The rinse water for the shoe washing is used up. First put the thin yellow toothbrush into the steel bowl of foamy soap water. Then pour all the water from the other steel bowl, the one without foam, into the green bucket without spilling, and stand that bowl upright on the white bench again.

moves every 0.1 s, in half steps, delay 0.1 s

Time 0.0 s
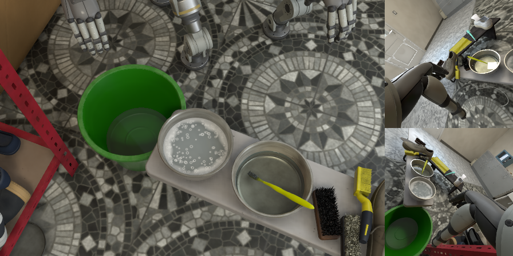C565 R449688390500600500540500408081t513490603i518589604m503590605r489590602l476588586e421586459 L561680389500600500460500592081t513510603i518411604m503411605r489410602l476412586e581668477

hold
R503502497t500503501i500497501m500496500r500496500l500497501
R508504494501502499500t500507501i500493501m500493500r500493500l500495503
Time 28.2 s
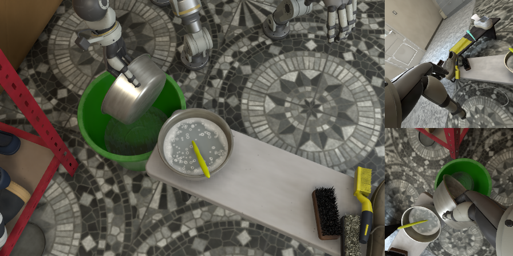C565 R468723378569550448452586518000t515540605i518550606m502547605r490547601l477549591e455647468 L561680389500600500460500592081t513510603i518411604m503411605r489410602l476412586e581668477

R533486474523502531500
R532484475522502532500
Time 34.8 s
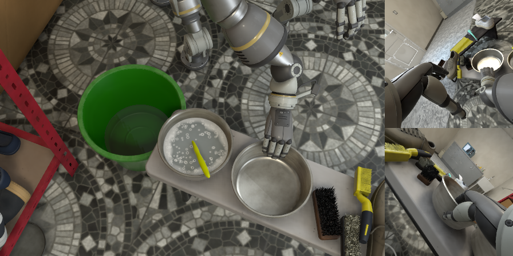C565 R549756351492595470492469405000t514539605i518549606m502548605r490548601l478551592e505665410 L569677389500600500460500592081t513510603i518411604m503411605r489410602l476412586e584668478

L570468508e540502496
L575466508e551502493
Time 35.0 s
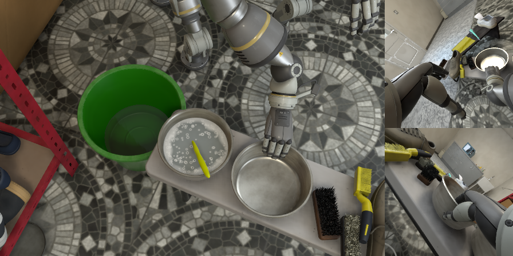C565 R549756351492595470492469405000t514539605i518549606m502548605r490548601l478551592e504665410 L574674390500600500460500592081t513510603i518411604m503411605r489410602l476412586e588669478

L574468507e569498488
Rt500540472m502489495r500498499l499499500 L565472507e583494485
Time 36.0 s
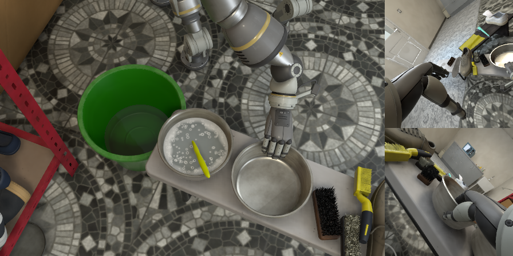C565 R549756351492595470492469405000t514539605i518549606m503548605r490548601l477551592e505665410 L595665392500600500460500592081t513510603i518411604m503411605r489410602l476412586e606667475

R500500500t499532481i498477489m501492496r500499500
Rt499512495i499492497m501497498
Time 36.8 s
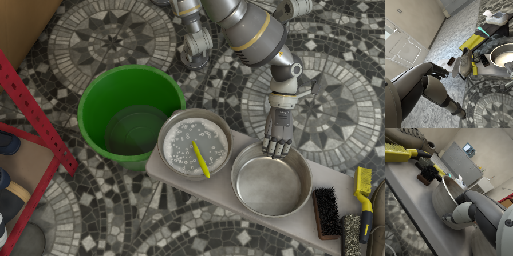C565 R549756351492595470492469405002t514536605i518552606m503550606r490549601l477553592e504665410 L595665392500600500460500592081t513510603i518411604m503411605r489410602l476412586e606667475

R500486500t499485498i500508499m500509500r500510500l500508500
R500476500t499485500i500509499m500510500r500511501l500510500
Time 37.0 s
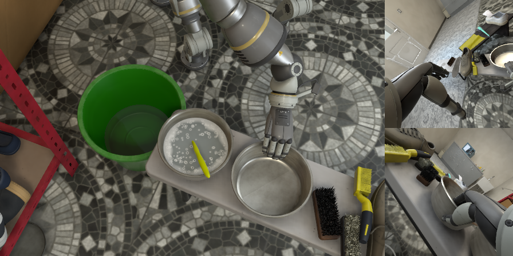C565 R549754351492595470492469405013t514530603i518556606m503555605r490555601l478558592e502665410 L595665392500600500460500592081t513510603i518411604m503411605r489410602l476412586e606667475

R500464503t499486501i500509500m501510500r500512501l499511500e462498494
R497450503t499489501i500510500m501511500r500512500l499512500
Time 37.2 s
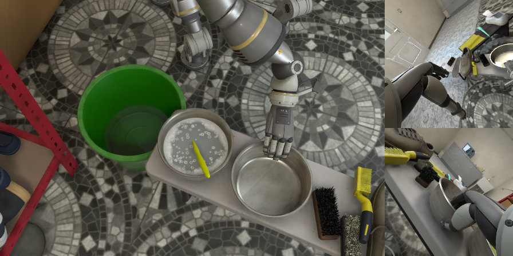C565 R549751351492595470492469405025t513523604i518560605m503560605r490561602l478563592e498665409 L595665392500600500460500592081t513510603i518411604m503411605r489410602l476412586e606667475

R499438504t500489501i500511500m500511500r500512500l500511500
R495428509t500489500i500511500m500511500r500512500l500508499
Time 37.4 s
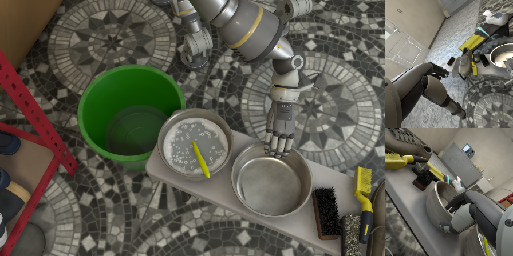C565 R549746351492595470492469405038t513516604i518566605m503566605r490568602l477571592e492664409 L595665392500600500460500592081t513510603i518411604m503411605r489410602l476412586e606667475

R490424516t500488500i500511500m500511500r500512500l500507498
R488422522t500488500i500511500m500512500r500511500l500509496e443488501
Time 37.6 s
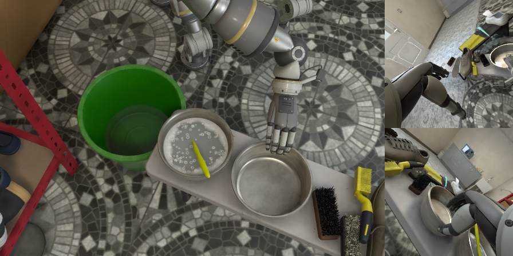C565 R548735353492595470492469405055t513508605i518575606m503575605r490578602l477577591e486663410 L595665392500600500460500592081t513510603i518411604m503411605r489410602l476412586e606667475

R485426527t500490500i500509500m500509500r500509500l500508496e448488500
R485438524i500504500m500505500r500504500e456490502
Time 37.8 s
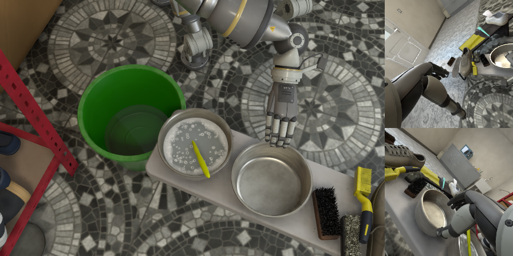C565 R547729355492595470492469405066t513502605i518581606m503581605r490583602l477581589e480662410 L595665392500600500460500592081t513510603i518411604m503411605r489410602l476412586e606667475

R488452522i500499500m500501500l500501500e468492505
R492466514m500498500r500498500
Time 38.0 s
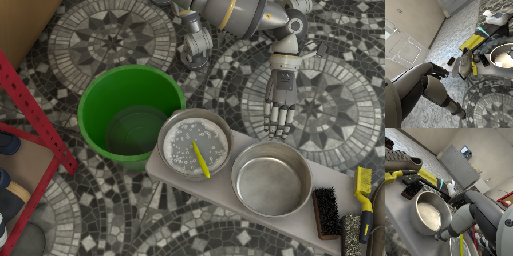C565 R545721358492595470493469405072t513498605i518583606m503583605r490585602l477585587e476661410 L595665392500600500460500592081t513510603i518411604m503411605r489410602l476412586e606667475

R495480511i500498500m500497500r500498500l500498501
Rr500497500l500498501
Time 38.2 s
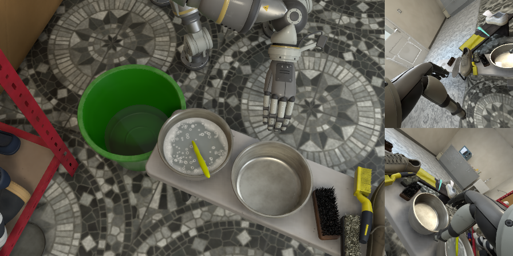C565 R544719359492595470493469405071t513498605i518581606m503582605r490584602l477583588e475661411 L595665392500600500460500592081t513510603i518411604m503411605r489410602l476412586e606667475

R500498500r500497500l500498501
hold
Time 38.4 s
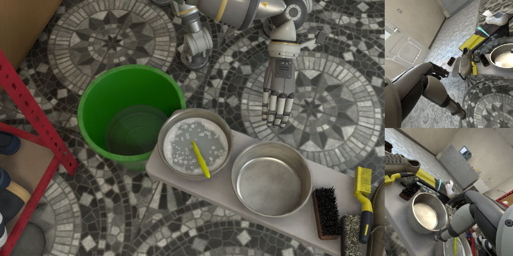C565 R544719360492595470492469405070t513498605i518581606m503581605r490583602l477583588e475661411 L595665392500600500460500592081t513510603i518411604m503411605r489410602l476412586e606667475

hold
R500500500
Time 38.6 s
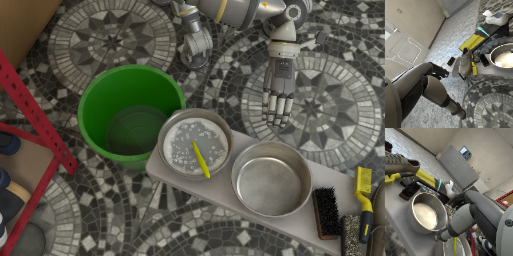C565 R544719360492595470492469405070t513498605i518581606m503581605r490581602l477582589e475661411 L595665392500600500460500592081t513510603i518411604m503411605r489410602l476412586e606667475

hold
hold
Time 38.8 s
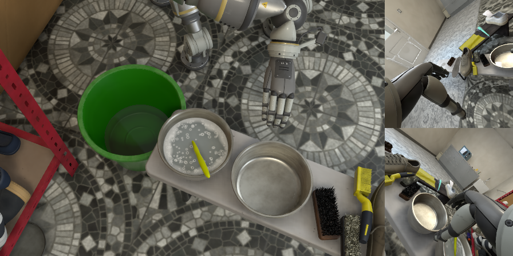C565 R544719360492595470492469405070t513498605i518581606m503581605r490581602l477582589e475661411 L595665392500600500460500592081t513510603i518411604m503411605r489410602l476412586e606667475

hold
hold
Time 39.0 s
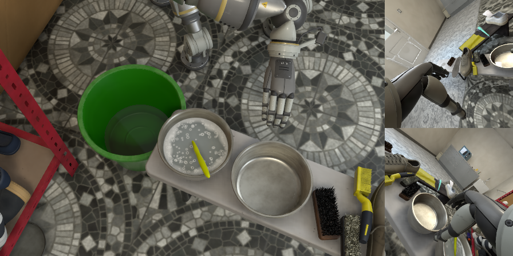C565 R544719360492595470492469405070t513498605i518581606m503581605r490581602l477582589e475661411 L595665392500600500460500592081t513510603i518411604m503411605r489410602l476412586e606667475

hold
hold
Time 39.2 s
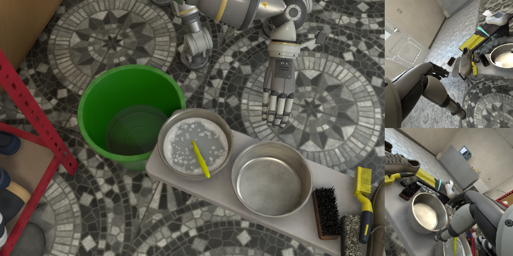C565 R544719360492595470492469405070t513498605i518581606m503581605r490581602l477582589e475661411 L595665392500600500460500592081t513510603i518411604m503411605r489410602l476412586e606667475

hold
hold
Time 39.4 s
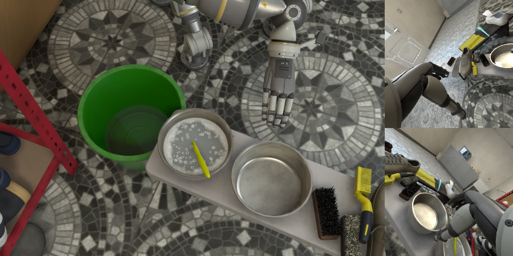C565 R544719360492595470492469405070t513498605i518581606m503581605r490581602l477582589e475661411 L595665392500600500460500592081t513510603i518411604m503411605r489410602l476412586e606667475

hold
hold
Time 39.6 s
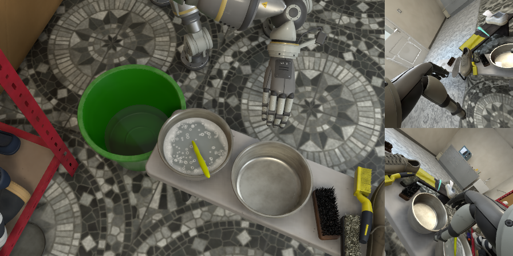C565 R544719360492595470492469405070t513498605i518581606m503581605r490581602l477582589e475661411 L595665392500600500460500592081t513510603i518411604m503411605r489410602l476412586e606667475

hold
hold
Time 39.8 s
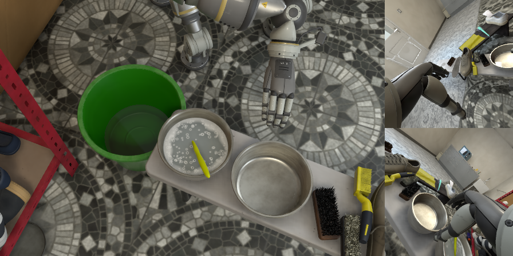C565 R544719360492595470492469405070t513498605i518581606m503581605r490581602l477582589e475661411 L595665392500600500460500592081t513510603i518411604m503411605r489410602l476412586e606667475

done
